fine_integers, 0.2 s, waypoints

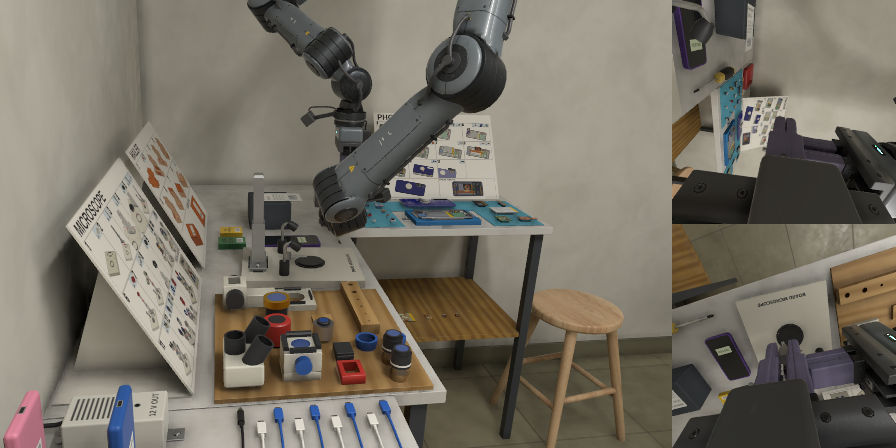R 186 -32 208, 0 0 -100, 21 98 0, 11. L 218 -31 200, -17 -98 0, 0 0 100, 0. Base. Camera 582 1158 515, -29 -91 -31, -96 29 5
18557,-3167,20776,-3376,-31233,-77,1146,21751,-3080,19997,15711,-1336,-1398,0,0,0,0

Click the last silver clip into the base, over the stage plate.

18555,-3173,20786,-3372,-31218,-94,29,21756,-3076,19999,15713,-1335,-1401,1700,-17,-7,-2
